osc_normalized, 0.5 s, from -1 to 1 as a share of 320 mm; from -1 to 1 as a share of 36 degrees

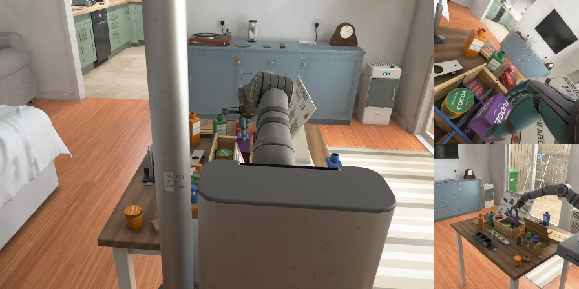R 697 60 145, 2 0 -100, 100 0 2, 61, tips 13 1 105, 17 75 106, 4 75 106. Base. Camera -500 57 692, 89 8 -44, 9 -100 1

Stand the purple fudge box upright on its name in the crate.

[-0.002, -0.003, -0.061, 0.000, -0.010, 0.009, -0.14, 0.000, 0.000, 0.000, 0.000, 0.000, 0.000, 0.000, 0.000, 0.000, 0.000, 0.000, 0.000]
